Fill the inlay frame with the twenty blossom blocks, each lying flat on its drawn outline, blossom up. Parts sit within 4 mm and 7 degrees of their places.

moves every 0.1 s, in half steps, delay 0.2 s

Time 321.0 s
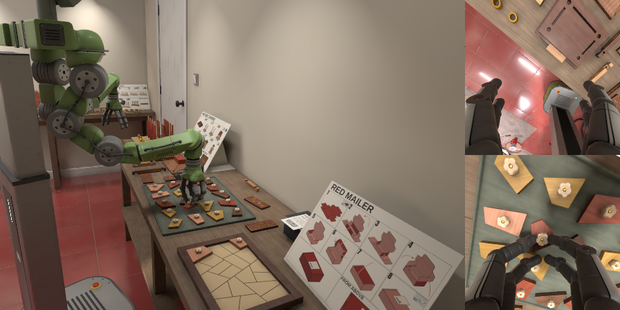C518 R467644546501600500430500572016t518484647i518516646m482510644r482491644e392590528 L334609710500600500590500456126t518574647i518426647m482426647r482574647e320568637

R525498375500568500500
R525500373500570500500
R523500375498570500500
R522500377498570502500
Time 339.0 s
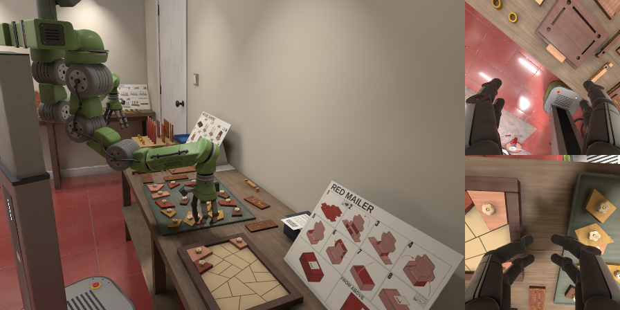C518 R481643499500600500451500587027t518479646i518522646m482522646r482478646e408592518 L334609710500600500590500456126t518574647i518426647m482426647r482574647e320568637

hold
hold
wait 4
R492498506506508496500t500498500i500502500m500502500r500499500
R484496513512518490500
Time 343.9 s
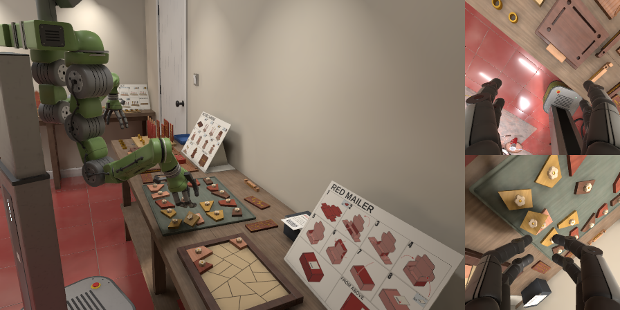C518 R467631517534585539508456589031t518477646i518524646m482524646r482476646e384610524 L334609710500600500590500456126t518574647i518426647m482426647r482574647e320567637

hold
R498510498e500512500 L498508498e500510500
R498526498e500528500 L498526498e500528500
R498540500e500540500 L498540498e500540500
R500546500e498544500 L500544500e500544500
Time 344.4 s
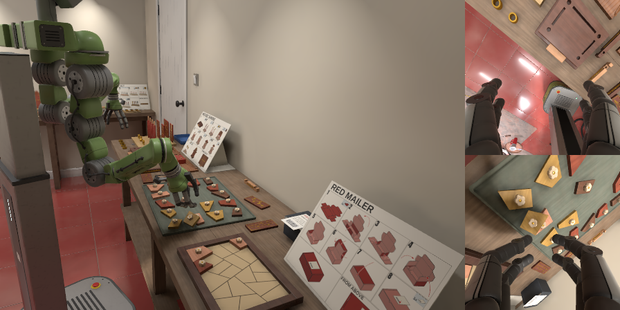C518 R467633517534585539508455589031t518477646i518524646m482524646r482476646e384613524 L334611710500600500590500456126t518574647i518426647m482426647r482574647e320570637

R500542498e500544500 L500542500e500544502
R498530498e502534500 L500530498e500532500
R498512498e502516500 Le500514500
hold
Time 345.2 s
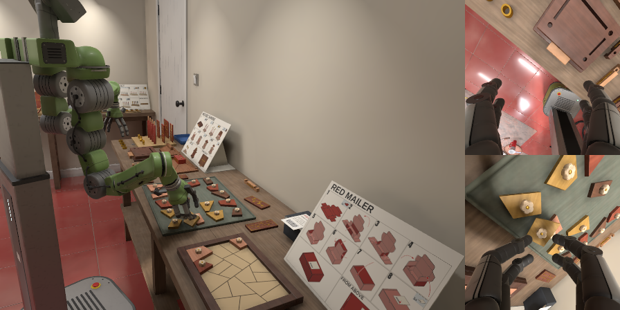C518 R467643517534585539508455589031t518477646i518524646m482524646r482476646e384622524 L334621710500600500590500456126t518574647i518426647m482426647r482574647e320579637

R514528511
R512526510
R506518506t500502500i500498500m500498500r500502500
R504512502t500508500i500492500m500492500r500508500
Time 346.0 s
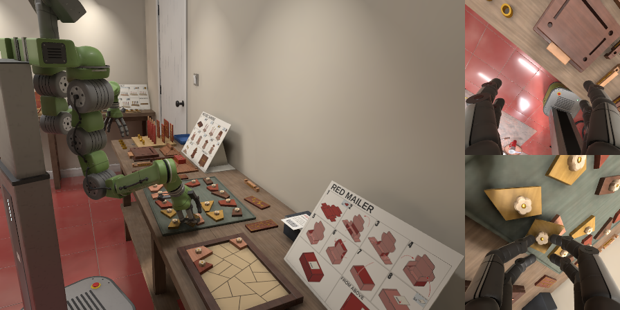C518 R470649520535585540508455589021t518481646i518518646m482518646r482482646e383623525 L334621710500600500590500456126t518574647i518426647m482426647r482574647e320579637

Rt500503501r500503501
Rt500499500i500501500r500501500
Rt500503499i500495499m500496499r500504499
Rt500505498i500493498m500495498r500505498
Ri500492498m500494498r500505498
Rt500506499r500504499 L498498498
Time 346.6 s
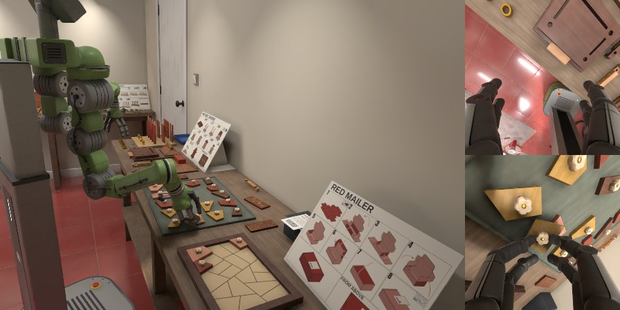C518 R470649520535585540508455589017t518483647i518517646m482514646r482486646e383623525 L334621710500600500590500456126t518574647i518426647m482426647r482574647e320579637

R498490498t500505498e498490500 L498488498e500490500
R498472498e498474500 L498472498e500474500
R500458498e500462500 L498458498e500460502
R500452498e502458500 L498454498e500456502
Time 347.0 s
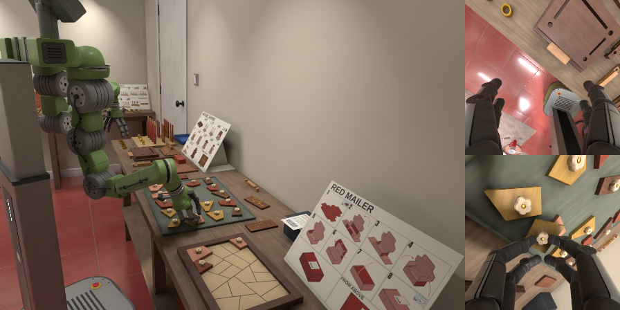C518 R470647520535585540508455589016t518484646i518516647m482509644r482491645e383620525 L334618710500600500590500456126t518574647i518426647m482426647r482574647e320577637

R498454498e500458500 L500456498e500456502
R498464498e496460502 L500464500e500462500
R500482500e496476502 L500480500
R500496500 L498494498
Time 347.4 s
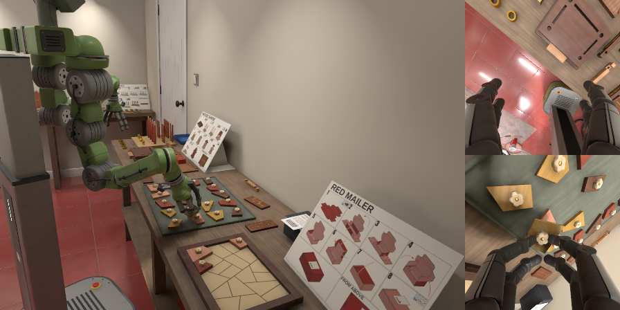C518 R470638519535585540508455589016t518484646i518516647m482509644r482491645e383611525 L334610710500600500590500456126t518574647i518426647m482426647r482574647e320567637

hold
hold
hold
R509498476486484499500
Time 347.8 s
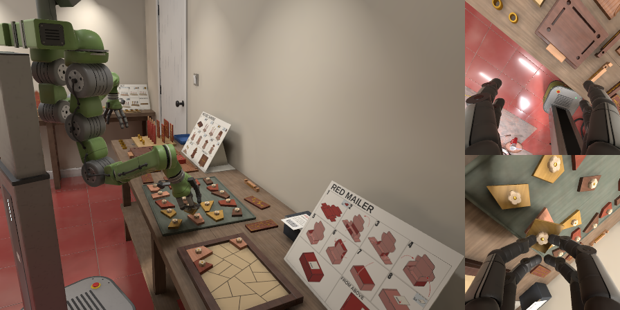C518 R470637520535585540508455589016t518484646i518516647m482509644r482491645e383610525 L334609710500600500590500456126t518574647i518426647m482426647r482574647e320567637

R520498451468464501500
R533498425454440506500
R541498405444422510500
R548496398443412516500
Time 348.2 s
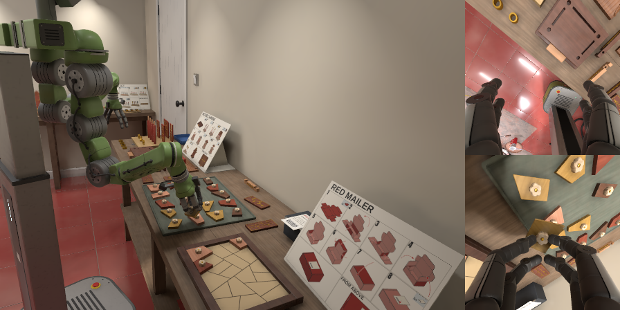C518 R475637507522594526477479595016t518484646i518516647m482509644r482491645e394608520 L334609710500600500590500456126t518574647i518426647m482426647r482574647e320567637

R546496396449408522500
R544498396463406517500
R540504395480408507500
R536516403492416502500
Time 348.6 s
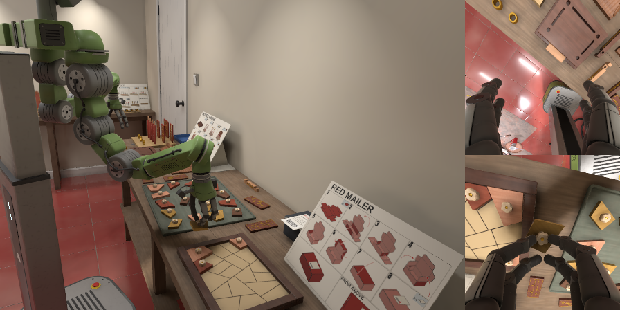C518 R485637484501600503421499561016t518484646i518516647m482509644r482491645e414597512 L334609710500600500590500456126t518574647i518426647m482426647r482574647e320567637

R529528419496430498500
R520532443498450498500
R511530466498470498500
R505518484498486496500
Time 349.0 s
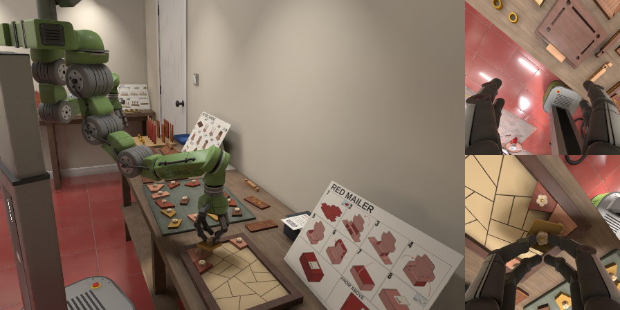C518 R491643469499600501402499520016t518484646i518516647m482509644r482491645e424591504 L334608710500600500590500456126t518574647i518426647m482426647r482574647e320567637

hold
hold
hold
R498500500
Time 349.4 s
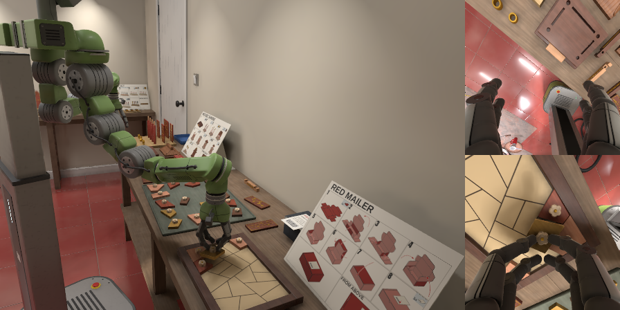C518 R492645468500600500401500516016t518484646i518516647m482509644r482491645e424591503 L334608710500600500590500456126t518574647i518426647m482426647r482574647e320567637

R498500500
R498504500t500504499i500492497
R500512500500502500500
R500516502
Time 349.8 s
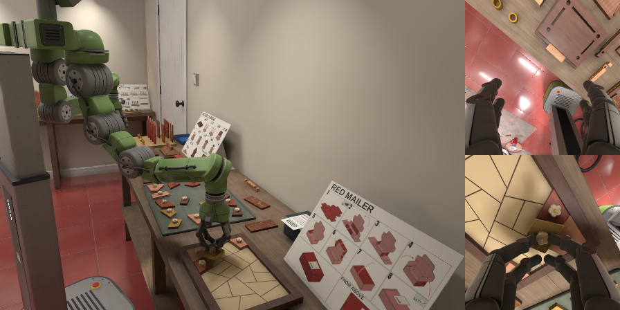C518 R492646468500600500401500516016t518484646i518516647m482509644r482491645e424592503 L334608710500600500590500456126t518574647i518426647m482426647r482574647e320567637

R498518502
R496516500
R496512498
R496510498
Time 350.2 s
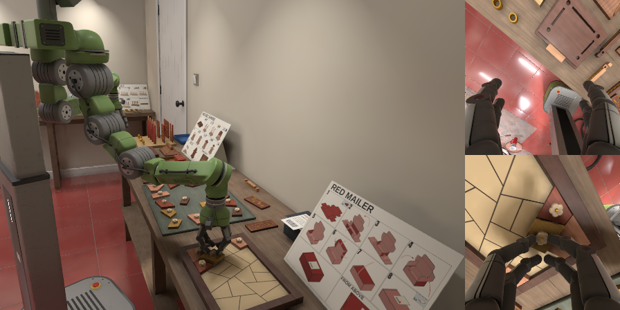C518 R492650468500600500401500517016t518484647i518516646m482509644r482491645e424593503 L334608710500600500590500456126t518574647i518426647m482426647r482574647e320567637

R494506500
R496502500
hold
R498500500
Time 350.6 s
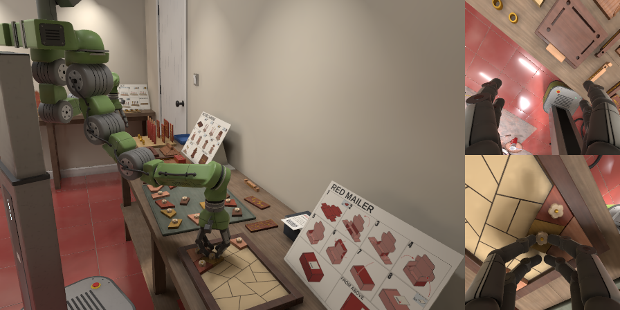C518 R492651468500600500401500517016t518484647i518516646m482509644r482491645e423593503 L334608710500600500590500456126t518574647i518426647m482426647r482574647e320567637

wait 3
Rt500504499i500495499
Rt500501500i500498500
Rt500499500i500501500m500501500r500499500
R496500500t500498500i500501500m500502500r500498500
Rt500498500i500502500m500503500r500497500
Rt500497500i500503500m500503500r500497500
Rt500495500i500505500m500507501r500493501
Rt500495500i500505500m500508502r500492502
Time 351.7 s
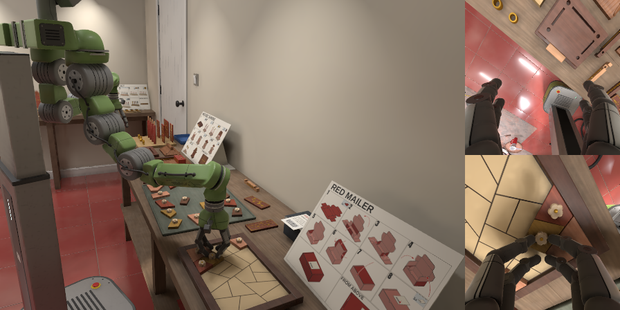C518 R491652468500600500401500517020t518481647i518518646m482512644r482489645e423593503 L334608710500600500590500456126t518574647i518426647m482426647r482574647e320567637

Rt500495500i500505501m500508502r500492502
Ri500504500r500494501
Rm500503501
Rt500502500i500504500
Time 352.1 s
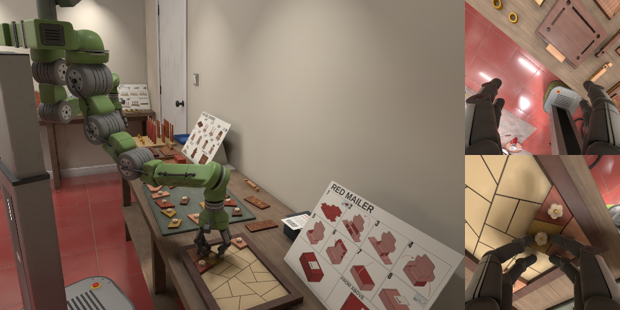C518 R491652468500600500401500517030t518476647i518522646m482520646r482480646e423593503 L334608710500600500590500456126t518574647i518426647m482426647r482574647e320567637

Ri500501500
Rt500503499i500496499m500497499r500503499
Rt500504498i500492498m500494498r500507498
R498494500i500492498
R498474500t500499501i500501501m500503501r500497501
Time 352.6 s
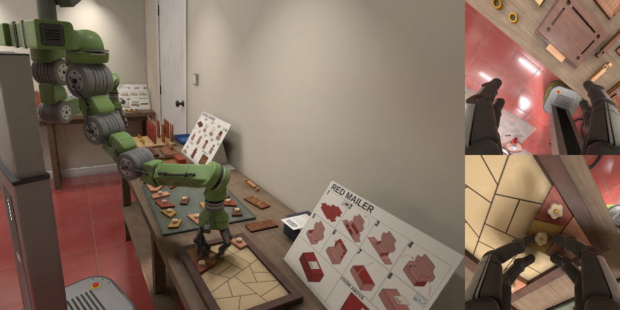C518 R491652468500600500401500517026t518479646i518521645m482518646r482481646e423593503 L334608710500600500590500456126t518574647i518426647m482426647r482574647e320567637

R498456504t500496502i500506502m500507502r500493502
R497456526i500506502
R494466556500502502500
R491482592500504502500m500502500
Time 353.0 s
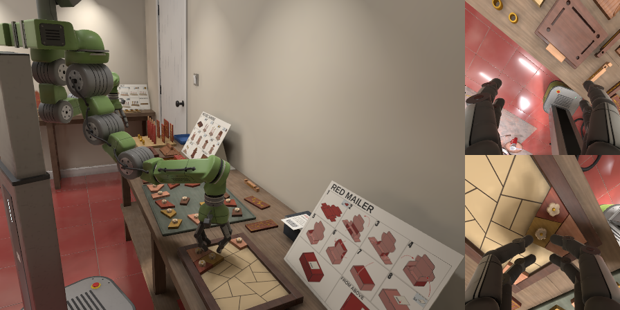C518 R491645470501600500401501517029t518477647i518522646m482522647r482478647e422592505 L334608710500600500590500456126t518574647i518426647m482426647r482574647e320567637

R490494618500504500500
R489500630500504500500
R489500632502506502500
R487498632502506502500
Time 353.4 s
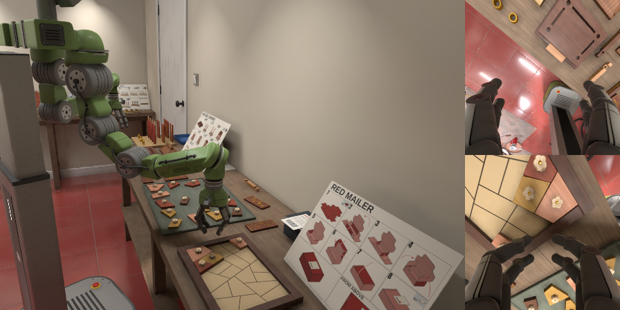C518 R489642494501600499402501520031t518476647i518523647m482523647r482477647e417596515 L334609710500600500590500456126t518574647i518426647m482426647r482574647e320567637

R487500632502504500500
R489500630502504500500
R489500630502506502500
R489500632
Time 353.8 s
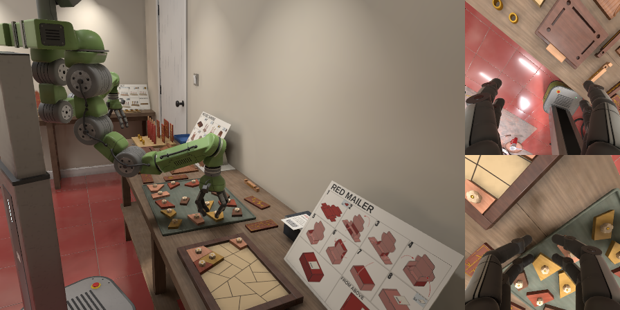C518 R486642526500600499403500524031t518476647i518523647m482523647r482477647e412599525 L334608710500600500590500456126t518574647i518426647m482426647r482574647e320567637

R489498632502504500500
R489498630502506500500
R489500630
R489500630504504500500
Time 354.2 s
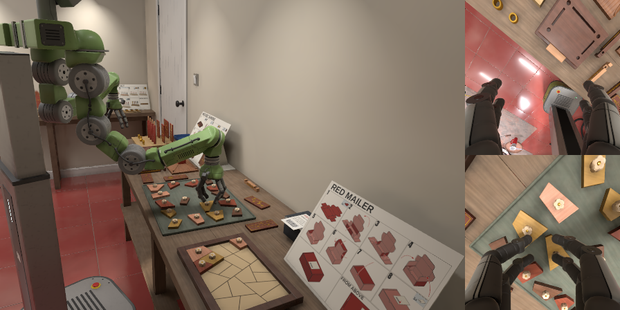C518 R484642554500600499404500528031t518476647i518523647m482523647r482477647e412599533 L334609710500600500590500456126t518574647i518426647m482426647r482574647e320567637

R489498630504506500500
R489498630
R489498632502504498500
R491498632502506498500
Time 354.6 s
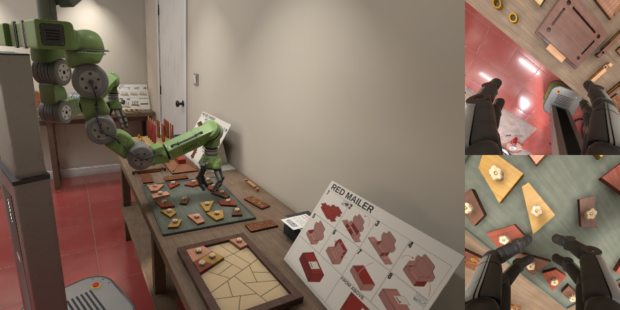C518 R482642579499600499405500530031t518476647i518523647m482523647r482477647e416598544 L334609710500600500590500456126t518574647i518426647m482426647r482574647e320567637

R491496630
R489498630502504500500
R489502628502506500500
R490508616
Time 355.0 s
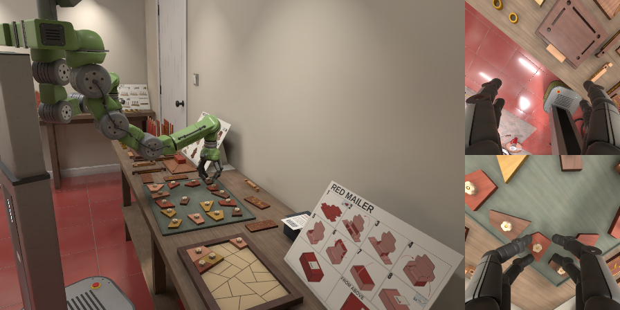C518 R479643612499600499406500534031t518476647i518523647m482524647r482477647e421591560 L334609710500600500590500456126t518574647i518426647m482426647r482574647e320567637

R493514596504504498500
R496518566
R497516538
R499508514
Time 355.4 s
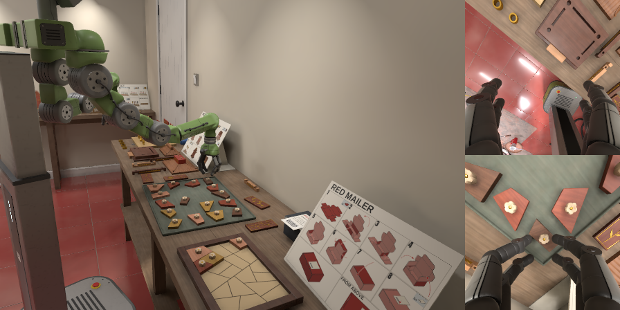C518 R478646630500600499407500537031t518476647i518523647m482524647r482477647e425581573 L334609710500600500590500456126t518574647i518426647m482426647r482574647e320567637

R500502502
hold
hold
hold
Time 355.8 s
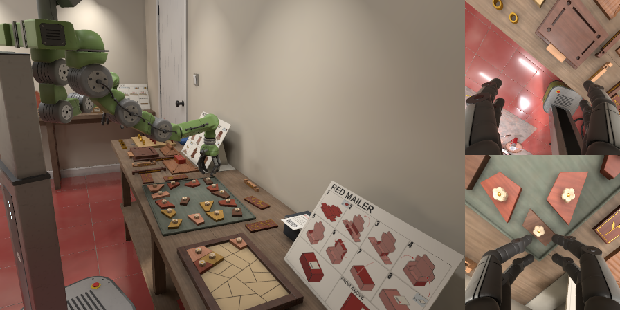C518 R478647632500600500407500537031t518476647i518523647m482524647r482477647e425580574 L334609710500600500590500456126t518574647i518426647m482426647r482574647e320567637

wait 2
R500496496
hold
R500498496
hold
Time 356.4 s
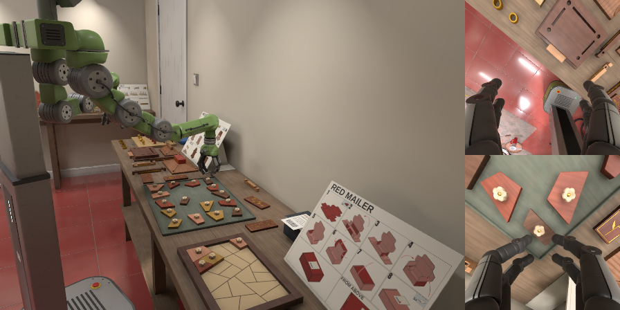C518 R478647632500600500407500537031t518476647i518523647m482524647r482477647e425580574 L334609710500600500590500456126t518574647i518426647m482426647r482574647e320567637

hold
R500498492
R502500488500502500500
R502500488
R500500488
R500500492
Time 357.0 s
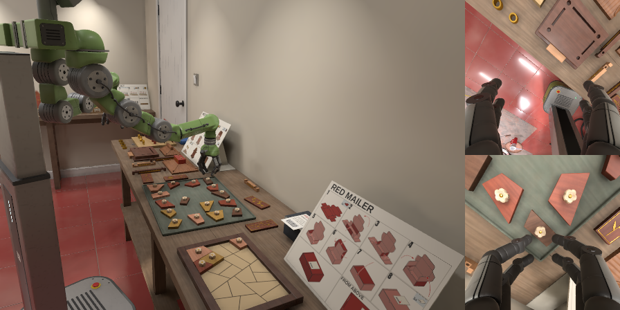C518 R478647631500600500407500537031t518476647i518523647m482524647r482477647e425581573 L334609710500600500590500456126t518574647i518426647m482426647r482574647e320567637

hold
hold
hold
R498508498
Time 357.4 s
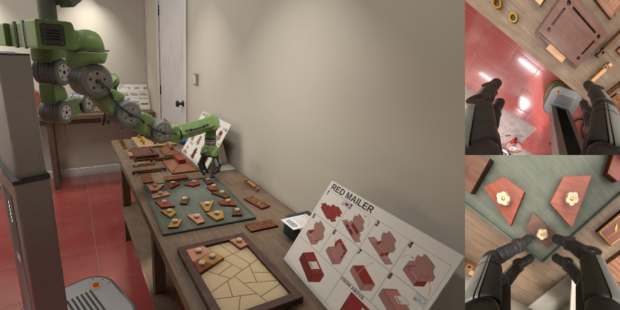C518 R479647630500600500407500537031t518476647i518523647m482524647r482477647e425581573 L334609710500600500590500456126t518574647i518426647m482426647r482574647e320567637

R498518498
R498522498
R500518498t500504500i500497500m500497500r500503500
R500512498t500506500i500492500m500491500r500506500
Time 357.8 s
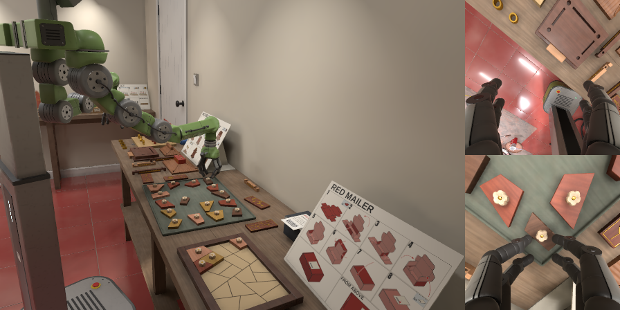C518 R479651630500600500407500537031t518476647i518523647m482524647r482477647e426581573 L334609710500600500590500456126t518574647i518426647m482426647r482574647e320567637

R500506496t500506500i500495500m500490500
Rt500506500i500495500m500495500r500506500
Rt500506500i500495500m500496500r500506500
R498498498t500504498i500494498m500496498r500505498
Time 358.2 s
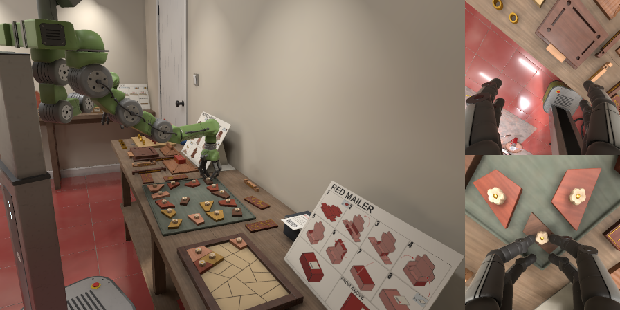C518 R479653630500600500407500537018t518483647i518518647m482515647r482483647e426581574 L334609710500600500590500456126t518574647i518426647m482426647r482574647e320567637

Rt500505497i500491497m500493497r500506497
hold
Rt500507498i500491497m500494499r500505499
hold
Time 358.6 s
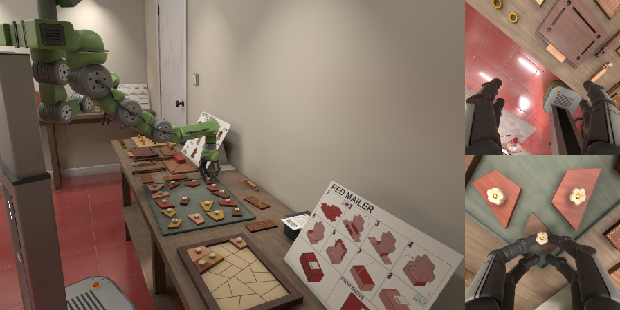C518 R479653630500600500407500537016t518484646i518516647m482509644r482489644e426581574 L334609710500600500590500456126t518574647i518426647m482426647r482574647e320567637

hold
R498474496
R498452492500502500500
R503450470500506500500
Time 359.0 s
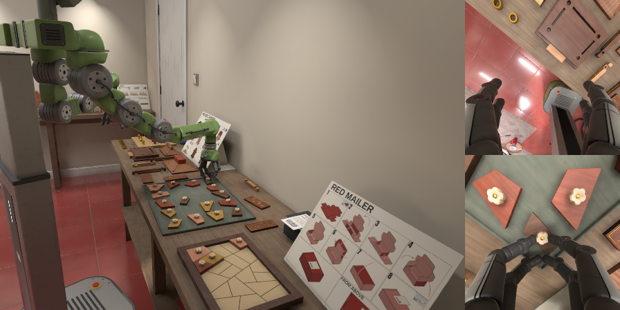C518 R479649630500600500407500538016t518484647i518516647m482507645r482492645e426581573 L334609710500600500590500456126t518574647i518426647m482426647r482574647e320567637

R506460440500510502500
R511476406500514502500
R516490381498520500500
R517498369498522500500
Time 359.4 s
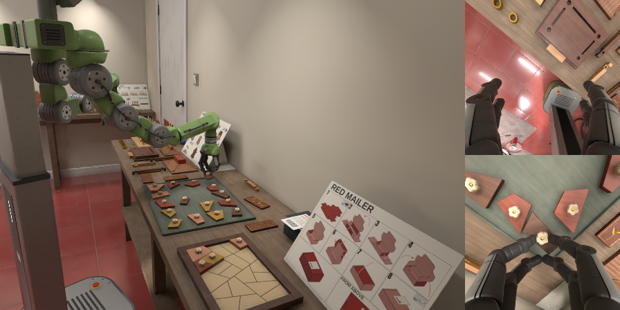C518 R481642615500600501411500546016t518484647i518516647m482507645r482492645e424587565 L334609710500600499590500456126t518574647i518426647m482426647r482574647e320567637

R517498367498522502500
R515500368498522502500
R517500369498524502500
R517500369498524502500
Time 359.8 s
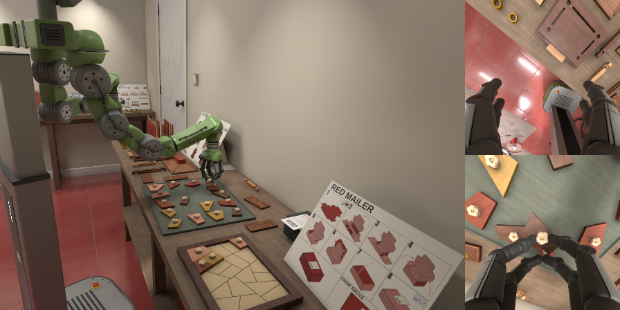C518 R484642590500600501419500558016t518484647i518516647m482507645r482492645e420596550 L334608710500600500590500456126t518574647i518426647m482426647r482574647e320567637

R517502369498522500500
R517502369498522500500
R517500367498522502500
R517500367498522502500
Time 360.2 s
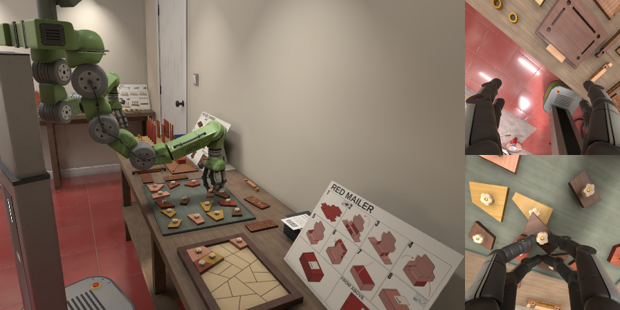C518 R488642563500600501430500571016t518484647i518516647m482507645r482492645e417599538 L334609710500600500590500456126t518574647i518426647m482426647r482574647e320567637

R515500368498522500500
R515500370498522500500
R517500371498524500500
R517498371498524500500
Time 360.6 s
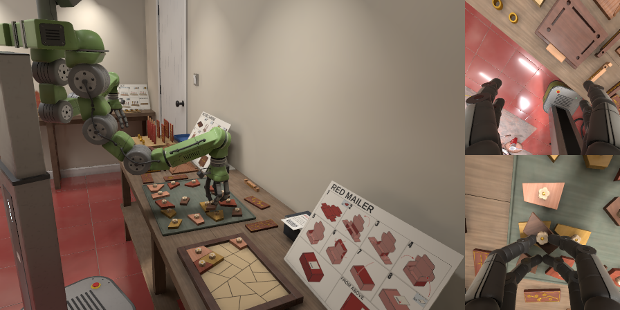C518 R492642531500600501445499583016t518484647i518516647m482507645r482492645e417599528 L334609710500600500590500456126t518574647i518426647m482426647r482574647e320567637

R515498368498522500500
R515500368498522500500
R515498370498522500500
R517498371498522500500
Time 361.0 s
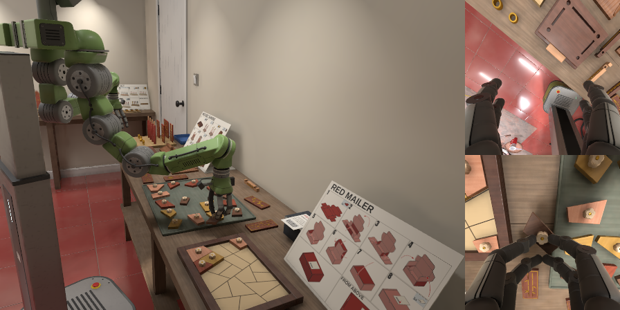C518 R496642503500600501460499592016t518484647i518516647m482507645r482492645e422597518 L334608710500600500590500456126t518574647i518426647m482426647r482574647e320567637

R515498370498522498500
R515498370498522498500
R515500374498522500500
R514504386498520500500
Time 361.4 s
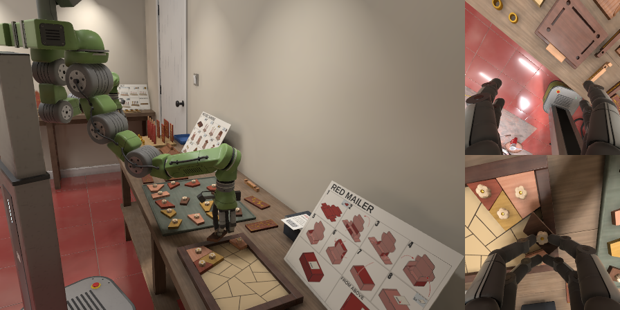C518 R500642478500600501473499596016t518484647i518516647m482507645r482492645e429591506 L334608710500600500590500456126t518574647i518426647m482426647r482574647e320567637

R511508404498518498500
R506508434498512498500
R503506460498508498500
R501504482
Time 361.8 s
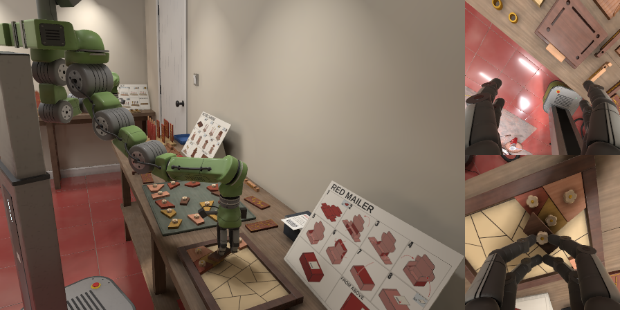C518 R502645456499600501487499599016t518484647i518516647m482507645r482492645e436583495 L334608710500600500590500456126t518574647i518426647m482426647r482574647e320567637

hold
hold
hold
hold
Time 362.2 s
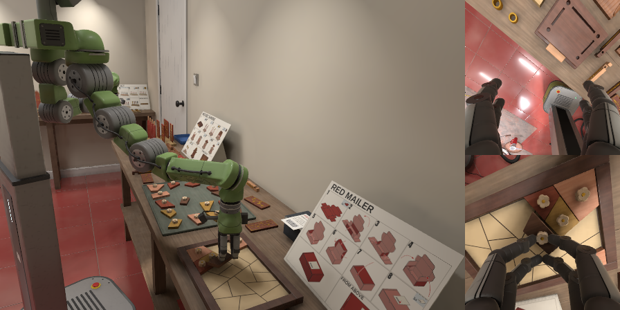C518 R503645455500600500488499599016t518484647i518516647m482507645r482492645e436582493 L334608710500600500590500456126t518574647i518426647m482426647r482574647e320567637

hold
R498496502
hold
R496498502
hold
